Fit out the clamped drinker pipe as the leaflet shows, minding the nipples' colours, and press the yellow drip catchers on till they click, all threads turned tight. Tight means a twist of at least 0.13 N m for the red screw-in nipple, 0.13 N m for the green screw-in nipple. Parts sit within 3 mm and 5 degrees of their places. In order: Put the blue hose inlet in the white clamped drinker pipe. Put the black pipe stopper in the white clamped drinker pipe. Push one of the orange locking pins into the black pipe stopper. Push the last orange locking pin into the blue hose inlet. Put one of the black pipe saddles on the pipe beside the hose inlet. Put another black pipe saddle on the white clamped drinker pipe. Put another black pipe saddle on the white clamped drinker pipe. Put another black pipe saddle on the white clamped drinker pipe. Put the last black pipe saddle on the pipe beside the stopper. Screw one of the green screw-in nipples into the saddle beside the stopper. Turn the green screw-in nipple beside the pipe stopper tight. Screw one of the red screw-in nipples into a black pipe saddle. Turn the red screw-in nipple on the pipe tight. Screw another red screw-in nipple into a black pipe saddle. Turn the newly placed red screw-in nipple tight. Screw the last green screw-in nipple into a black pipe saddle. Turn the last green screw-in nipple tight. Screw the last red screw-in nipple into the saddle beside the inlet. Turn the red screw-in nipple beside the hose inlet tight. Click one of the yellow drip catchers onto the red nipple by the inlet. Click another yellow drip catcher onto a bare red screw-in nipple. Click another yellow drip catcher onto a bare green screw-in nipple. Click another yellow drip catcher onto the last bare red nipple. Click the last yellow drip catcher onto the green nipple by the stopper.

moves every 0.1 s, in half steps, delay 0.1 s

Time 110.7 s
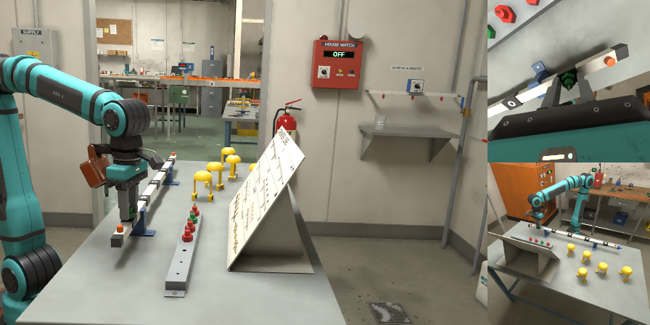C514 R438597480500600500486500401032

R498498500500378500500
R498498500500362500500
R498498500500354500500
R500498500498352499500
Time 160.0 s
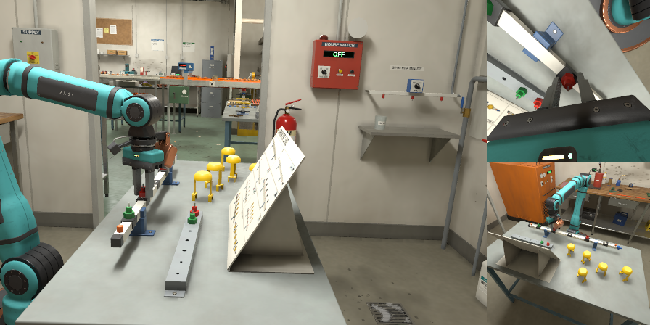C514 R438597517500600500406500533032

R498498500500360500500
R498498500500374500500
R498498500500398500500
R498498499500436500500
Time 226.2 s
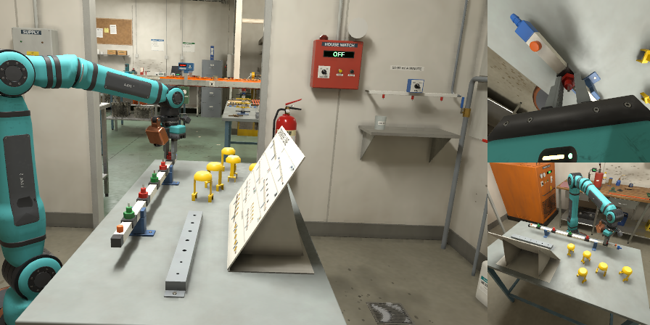C514 R436597629500600500589500455022

R498496501500500500510
hold
hold
hold
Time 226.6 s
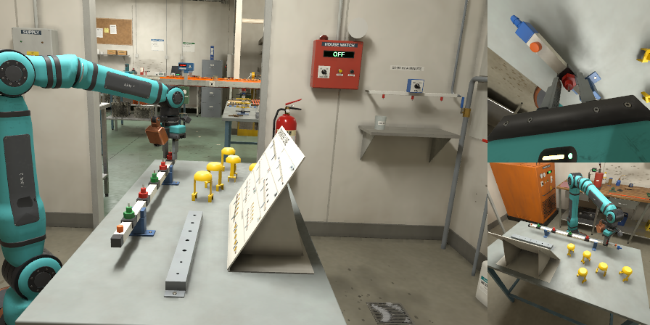C514 R436597630500600500589500454032

R496496497500498500500
R496496497500480500500
R496496497500454500500
R497498499500418500500
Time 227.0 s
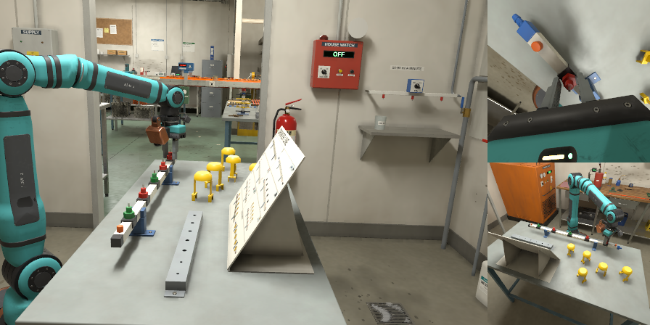C514 R436597630500600500593500462032

R499498498500388500500
R498498499500368500500
R498498498500358500500
R498498498500356498500
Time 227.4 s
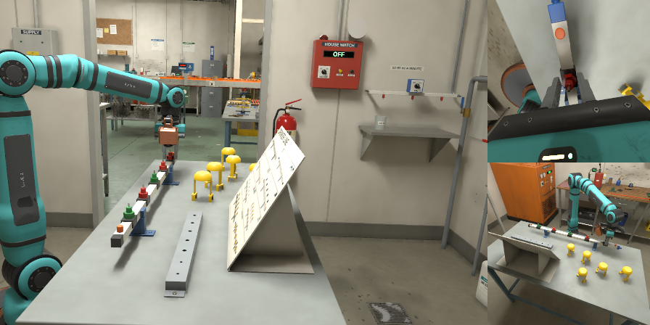C514 R436597630499600500596501528032

R498498499501354498500
R498498499501354498500
R497496497500354500500
R498496497500354500500
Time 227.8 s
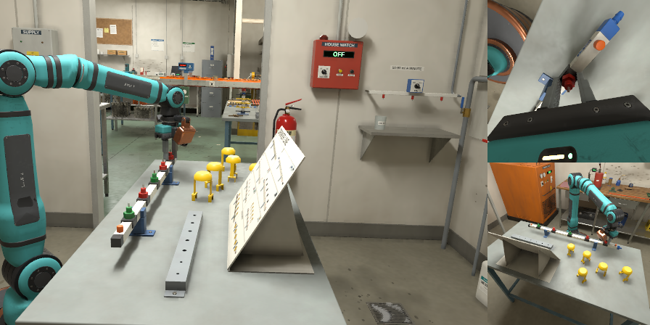C514 R436597630500600500536500593032

R497496499500354500500
R498498499500354500500
R498498498500354500500
R498498498500354500500
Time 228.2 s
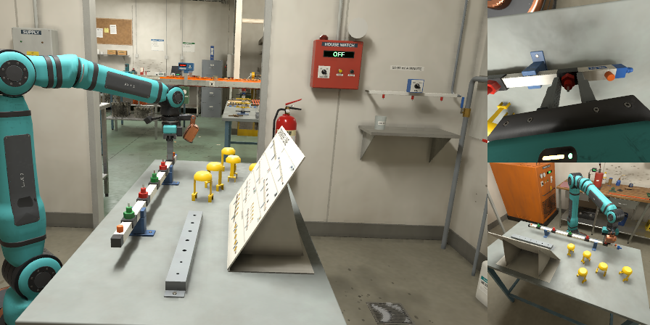C514 R436597630500600499466501594032

R499498497502354501500
R498498499502354501500
R499498499501354501500
R497496499500354500500
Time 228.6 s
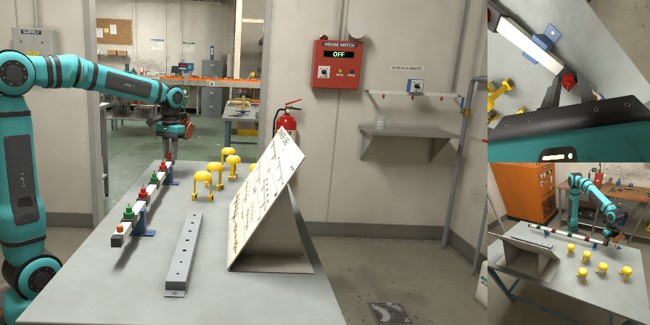C514 R436597630500600500404500530032

R497496499500354500500
R498496498500354500500
R498498498500354500500
R498498498500354500500
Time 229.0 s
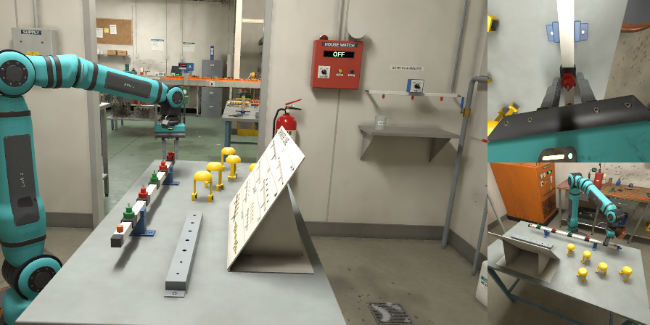C514 R436597630500600500409500460032

R498498499500356500500
R498498499500356500500
R499498499500364500500
R497498499500378500500
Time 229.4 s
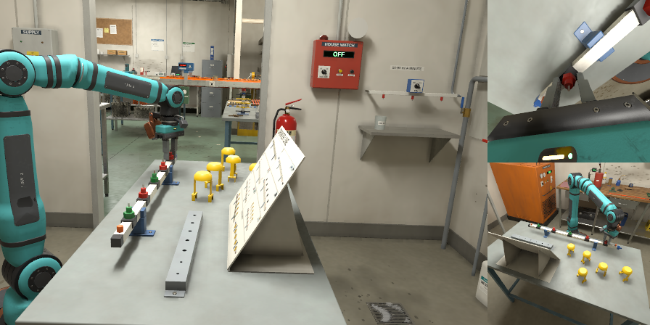C514 R436597630500600500466500406032

R497498499500410500500
R498498498500446500500
R498498498500476500468
hold
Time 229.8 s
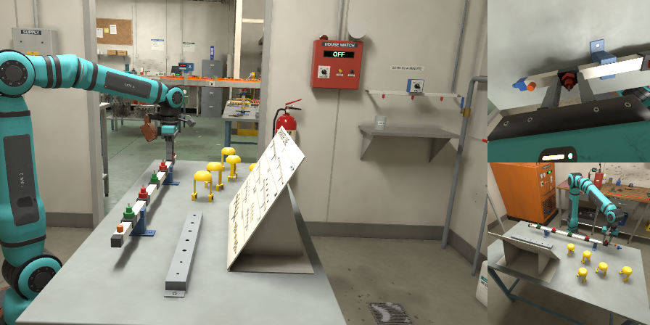C514 R436597630500600500505500400028

hold
hold
R498496500500516500500
R498496500500544500500
R498496500500580500500
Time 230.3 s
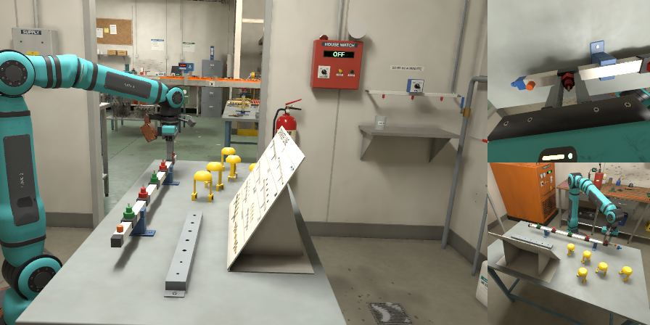C514 R436597629500600500499500400022

R498496500500610500500
R498496500500632500500
R498496499500642500500
R497496499500646500500
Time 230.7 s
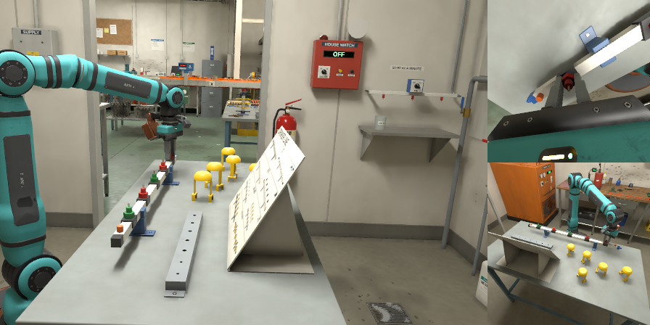C514 R436597630500600500446500416022

R497496500500646500500
R498496499500646500500
R498496499500646500500
R496496499500646500500
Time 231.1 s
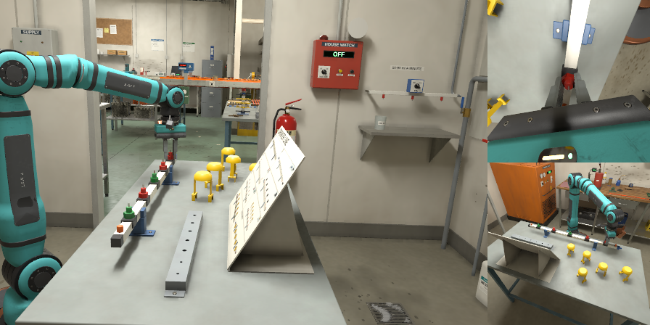C514 R436597630500600500402500482022

R496496500500646500500
R496496499500646500500
R497496499500646500500
R497496499500646500500
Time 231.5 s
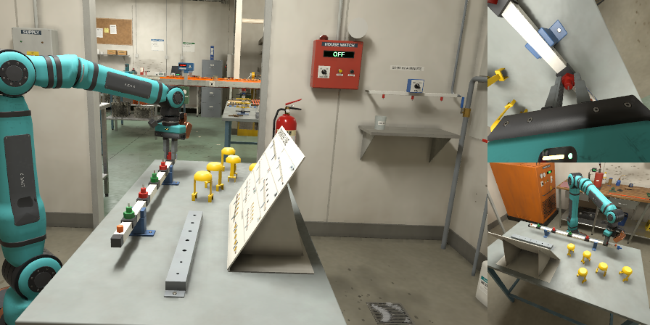C514 R436597630500600500420500559022

R496496498500646500500
R496496499500646500500
R496496498500646500500
R496496499500646500500
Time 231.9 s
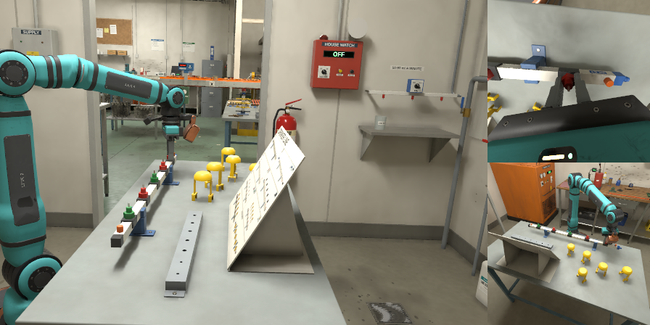C514 R436597629500600500488500599022

R496496500500646500500
R496496501500646500500
R496496500500646500500
R496496501500646500500
